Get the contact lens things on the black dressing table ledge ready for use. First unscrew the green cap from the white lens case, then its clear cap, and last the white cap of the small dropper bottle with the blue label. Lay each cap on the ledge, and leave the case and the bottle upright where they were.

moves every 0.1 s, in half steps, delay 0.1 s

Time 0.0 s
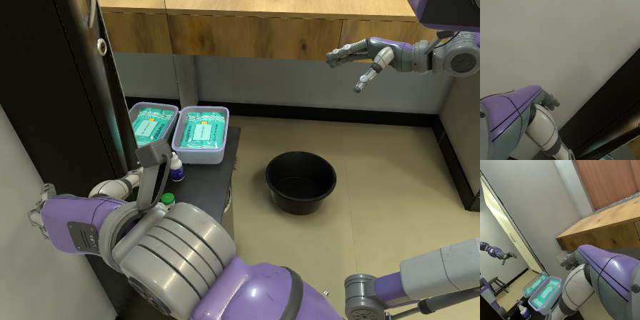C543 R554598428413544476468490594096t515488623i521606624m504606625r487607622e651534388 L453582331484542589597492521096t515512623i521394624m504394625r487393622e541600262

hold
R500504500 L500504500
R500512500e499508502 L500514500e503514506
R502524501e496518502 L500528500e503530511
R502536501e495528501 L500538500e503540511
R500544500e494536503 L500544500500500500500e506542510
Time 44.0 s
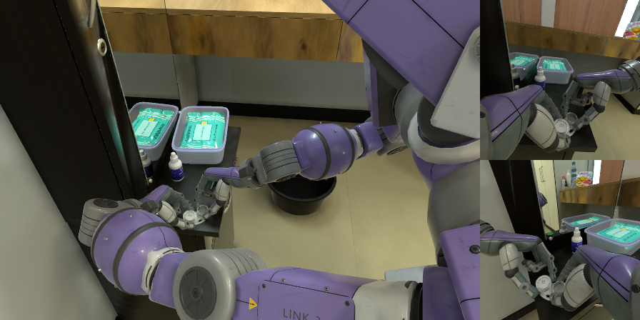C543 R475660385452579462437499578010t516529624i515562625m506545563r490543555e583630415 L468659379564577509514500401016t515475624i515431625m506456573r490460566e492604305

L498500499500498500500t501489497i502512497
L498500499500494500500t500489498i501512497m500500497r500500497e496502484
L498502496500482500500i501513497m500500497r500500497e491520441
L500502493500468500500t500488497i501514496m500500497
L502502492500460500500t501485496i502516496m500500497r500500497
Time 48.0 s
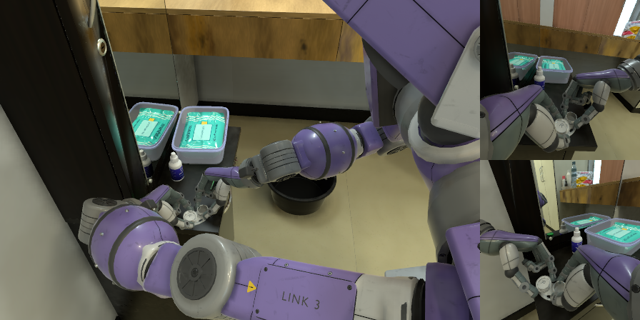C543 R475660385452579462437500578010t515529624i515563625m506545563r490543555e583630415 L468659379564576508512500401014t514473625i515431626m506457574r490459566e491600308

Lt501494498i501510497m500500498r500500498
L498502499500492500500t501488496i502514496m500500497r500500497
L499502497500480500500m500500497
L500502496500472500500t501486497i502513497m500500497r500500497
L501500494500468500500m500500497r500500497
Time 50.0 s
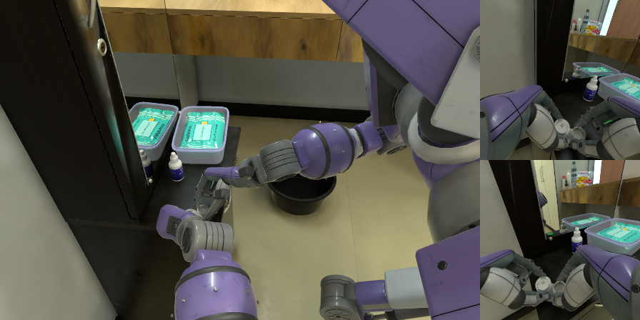C543 R475660385452579462437500578010t514529624i515562625m506545563r490543555e583630415 L469659379519576562596500471016t514475624i515431626m506457564r490458557e501624268

R500500500 Lt500502500i500497500
Rt503512496 Lt500504500i500496500m500500504r500501503
Lt501504500m500500506r500501505
Lm500500506r500501506
L499500502500514500500m500500506r500501506
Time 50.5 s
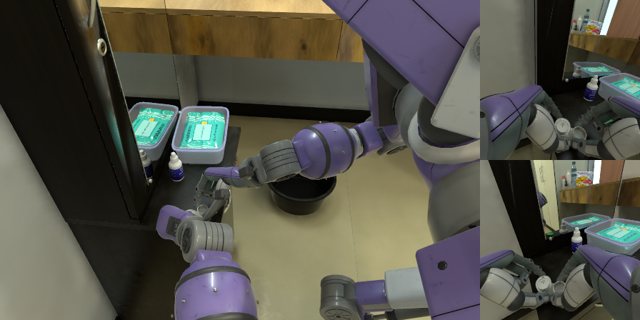C543 R475660385452579462437500578010t515529624i515563625m506545563r490543555e583630415 L469659378519576562596500471021t515478624i515427626m506457569r490459561e501624268

L498502503498538499500i500501499
L496502502498554499500m500499503
L495500501500552500500r500500501
L491498499500542500500
L491498499500538500500e471456522
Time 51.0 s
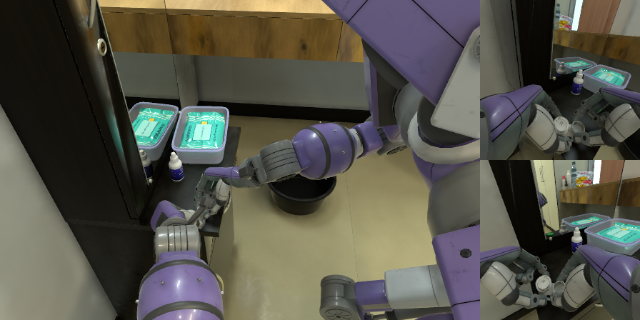C543 R475660385452579462437500578010t516529624i515563625m506545563r490543555e583630415 L469660379540577550578500438022t515479624i515428625m506456574r490460565e487606269

L492498502500538500500e494494529
L495498504500546500500
L499500506500554500500
L500500507501554498500
L500498504500546500500
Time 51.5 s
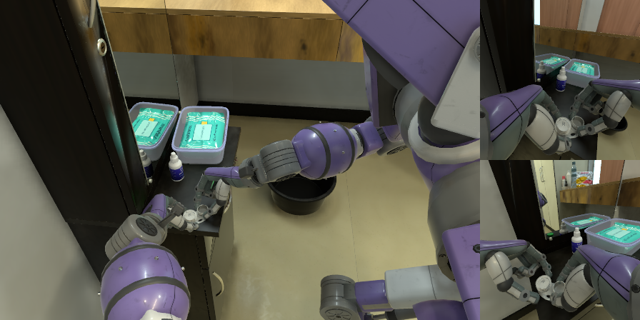C543 R475660385452579462437500578010t516529624i515563625m506545563r490543555e583630415 L468660379557577529546499411023t515479624i515428625m506456574r490460566e488607283

L500498504502538501500
L498500503500534500500
L498502503499532502500t500497500i500501500
L499500502499518502500t500492500i500507500
Lt500495500i500506500
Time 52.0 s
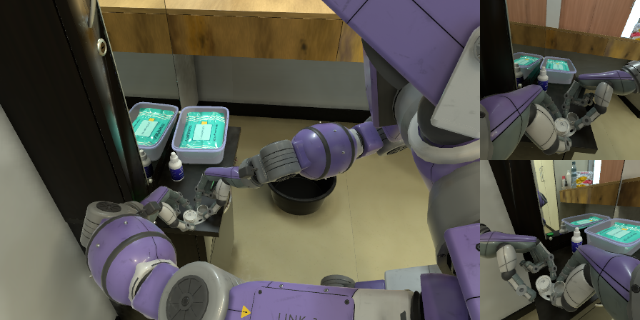C543 R475660385452579462437500578010t516529624i515563625m506545563r490543555e583630415 L468659379564576510514501401021t515478624i515428625m506456574r490460566e490601305

Rt501512497 Lt500496499i500504499
Lt501493498i501507498m500500497r500500498
L500502500500498500500t501489497i501510497r500500497
L498502499500494500500m500500497
L499502497499482502500t500490498i501511498m500500497r500500497e481514438
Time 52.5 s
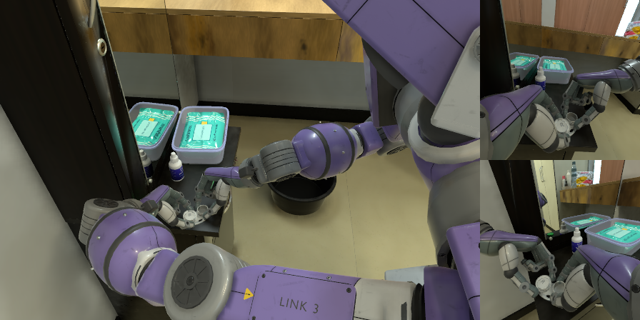C543 R475660385452579462437500578010t516529624i515563625m506545563r490543555e583630415 L468659379564576510514500401014t516473624i515432624m507456571r490460563e490602303

L500500496500470500500m500500497r500500497
L502500492500464500500m500500497
L501500494500460500500m500500497r500500497
L500500496500456500500
L501500494500452500500m500500497r500499497e485480431
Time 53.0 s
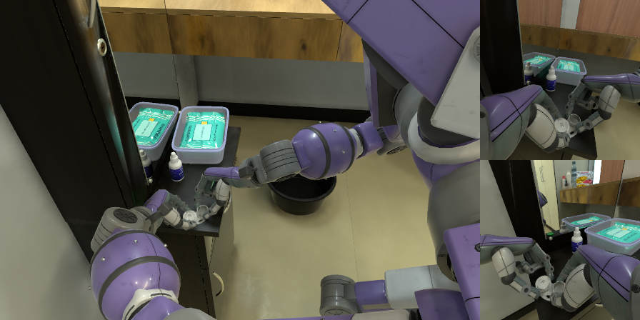C543 R475660385452579461437500578011t516529624i515563625m506545563r490543555e583630415 L468659379557577528544500410014t515473624i515432625m507456567r490460559e486605280

L503500495500450500500
Rt500512497i502489497 L503500495503460499500e476446470
L503498495503470499500m500499498r500499499e483458485
L505500496501474498500
L507500500501476498500
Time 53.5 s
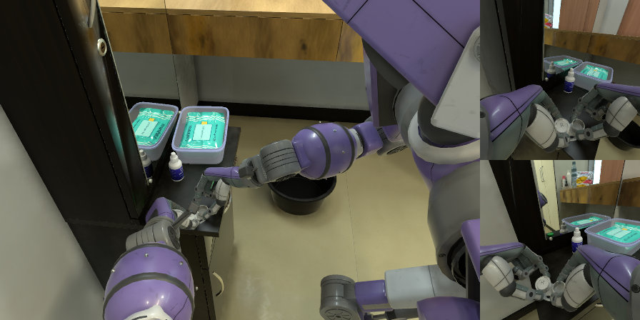C543 R475660385452579462437500578011t515528624i516563625m506545563r490543555e583630415 L468659378543577547574500432014t515473624i515432625m507455564r490459557e482596271

L504500500500474500500r499498499
L503500499500468500500e553590478
L505500499500452500500t503490497
L505502496500440500500t502492498i501508498
L499500497500458500500t501497500i500503500
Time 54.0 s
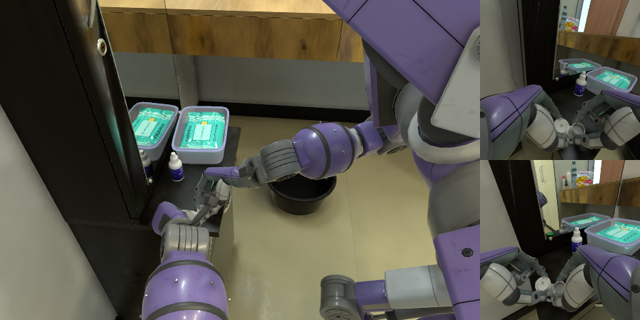C543 R475660385452579462437500578011t514528624i516562625m506545563r490543555e583630415 L469659378521577561594500466014t514473624i515432625m507455563r489456555e497620267

L498500499t500501500i500499500r500501500
Lt500501500
Lt500501500i500498500
L500500500t500502500i500498500
Lt500502500i500498500
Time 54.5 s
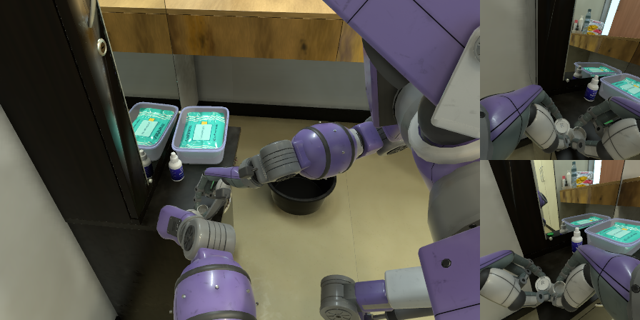C543 R475660385452579462437500578010t514529624i516562625m506545563r490543555e583630415 L469659378518577562596500472017t514475624i515430625m507455563r489457555e499622268

Rt503512497 L500500500500504500500
L499500502500526500500t500502500m500501505r501501504
L496502502500552500500t501502500i500499500m500502507r501501505
L495498501500552500500m500501507r500501505e428404504
L493496500500540500500m500500504r500501505
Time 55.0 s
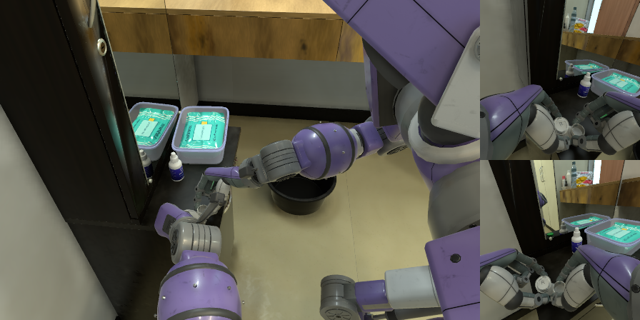C543 R475660385452579462437500578010t515529624i516562625m506545563r490543555e583630415 L469660379532577555586500449020t515478624i515428625m507457568r490458559e489609267

L494498499500532500500t500501500m500500503r500501505
L492498498498528499500m500500503e470442524
L491498499498526499500e487476522
L495498504500532500500r500500501e505514524
L496496507500544500500m500500501
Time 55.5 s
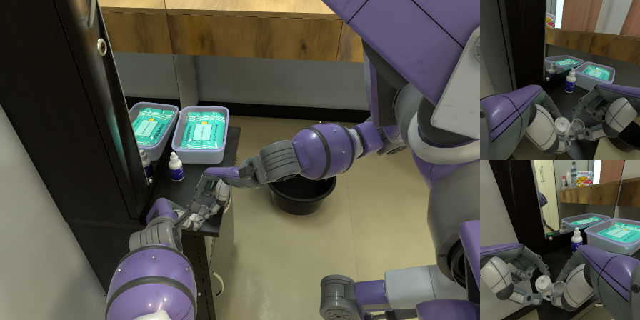C543 R475660385452579462437500578010t516529624i516562625m506545563r490543555e583630415 L468659378547577543568500427022t515479624i515428625m507457573r490460565e483599273

L499498506500552500500r500500501
L500500504502550501500
L500500504502544501500
L500500504500542500500
L498498503498540499500t500499500i500501500
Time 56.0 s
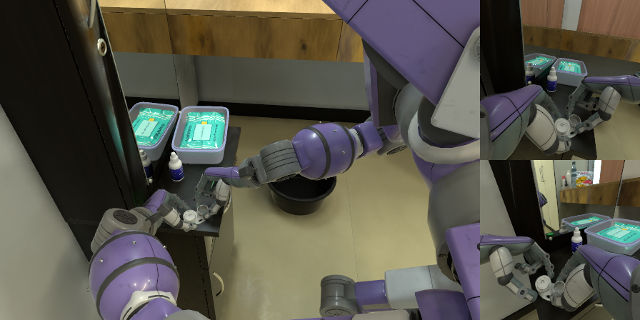C543 R475660385452579462437500578010t516529624i516562625m506545563r490543555e583630415 L468659379561576520530500405022t515479624i515428625m507457574r490460566e487603292

L499498502500526500500t500494500i500507500
L502500501499510502500t500495500i500506500
Lt500496499i500504499r500500499
L498500499t501493499i501507498m500500497r500500497
L498500499500498500500t501491498i501509498
